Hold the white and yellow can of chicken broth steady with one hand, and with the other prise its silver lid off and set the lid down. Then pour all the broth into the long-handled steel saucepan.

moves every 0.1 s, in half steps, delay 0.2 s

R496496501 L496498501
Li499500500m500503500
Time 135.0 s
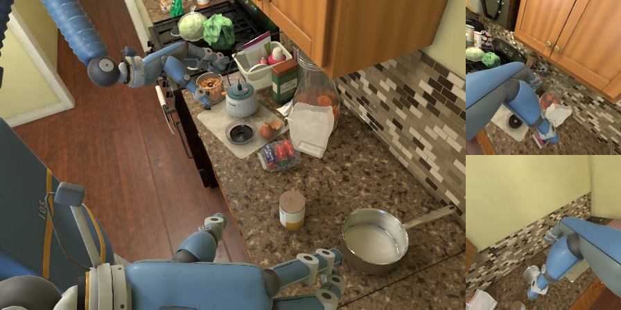C549 R498612300540563566588493453153t526483696i537667699m507668700r478668694e403606174 L466646452580557483475506403153t526517696i537333699m507332700r478331694e344545488

Li496500500m500531498r500517502
Li493500499m501569477r500566490
Li492500499m503583440r502592454
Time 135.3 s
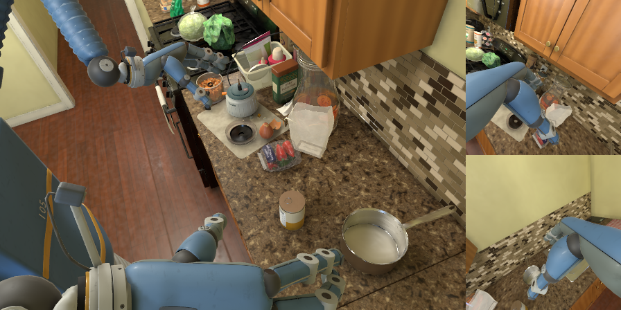C549 R498612300540563566588493453153t526483696i537667699m507668700r478668694e403606174 L465646452580557483475506403153t526517696i536333698m507336700r478332694e344545488

Li494499499m503557434r504575417
Lm502523456r504532430
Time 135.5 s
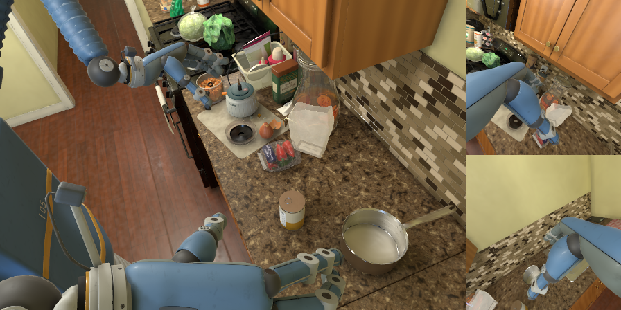C549 R498612300540563566588493453153t526483696i537667699m507668700r478668694e403606174 L465646452580557483475506403121t526517696i530333698m508407670r478404678e344545488

Li499500500
Lm500501490r500499490
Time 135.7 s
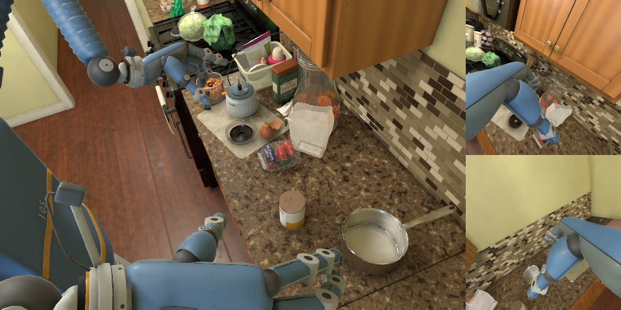C549 R498612300540563566588493453153t526483696i537667699m507668700r478668694e403606174 L465646452580557483475506403111t526518696i527332697m510429630r481436616e344545488

Rt500501500i500499500m500499500r500499500 Lt500499500i500501500
R499506508500498500500t500509502i500491501m500491500r500491500 L502502498500502500500t500491502i500509503r500500499
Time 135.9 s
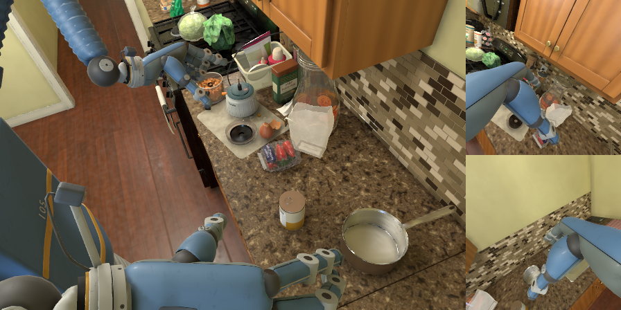C549 R498612300540563566588493453153t526483696i537667699m507668700r478668694e403606174 L465646452580557483475506403110t527518696i527332697m510430624r482435607e344545488

R501520516502496500500t500512502i500487501m500488500r500488500 L510508489500508500500t500485502i500513502
R507544532502494500500t500514501i500487500m500488500r500488500 L524520478500514502500t500487501i500517501
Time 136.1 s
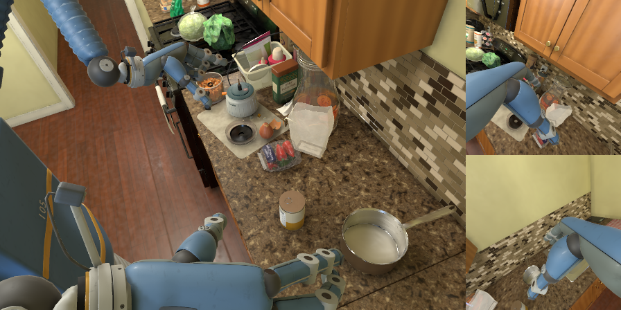C549 R498612300540563566588493453152t526486697i537663699m507665700r478665694e403606174 L466646452580557483475506403107t526515697i527335698m510430620r482435606e344545488

R514566547504490499500t500506500i500495500m500495500r500495500 L536532465500520502500i500511500
R518588560506488499500t500502499i500497500m500495500r500495500e524492512 L548544455501526504500i499511500
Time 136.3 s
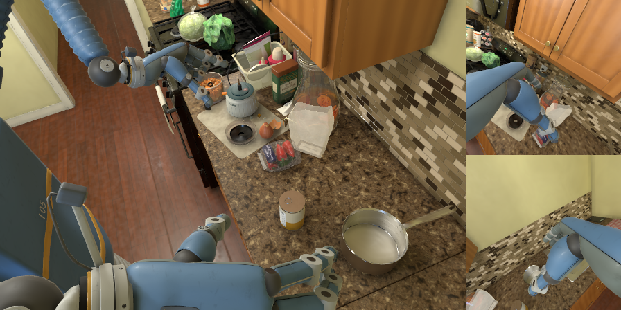C549 R499615302539563567589493455132t527496699i537653700m507656700r478656694e403606174 L467648451580557481472506404090t526505698i527348700m510430620r482435606e345546488

R523604569508484499500t500499500m500499500r500496500 L555550448501530504500i500512500
R524614573510482502500t500508501i500493501m500497500 L560554443501534504500t500496498i500511500
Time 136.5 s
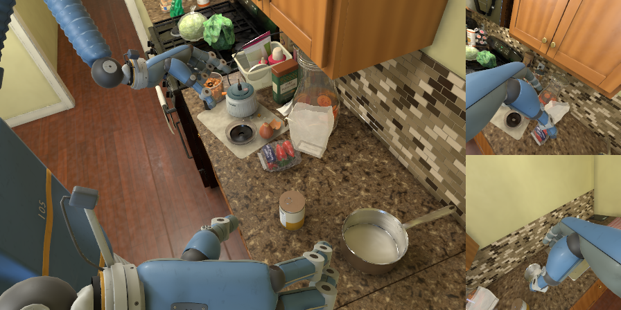C549 R500620305538563568590494457128t527498698i537651700m507654700r478654694e404605175 L470650448578558477468506405083t527501701i527353700m510430620r482435607e349547488

R524618577510482502500t500503500i500499500m500497500 L561556439501536504500t500489500i500511500
R524616577510482500500t500508500i500497500 L561556439501536504500t500488500i500512500
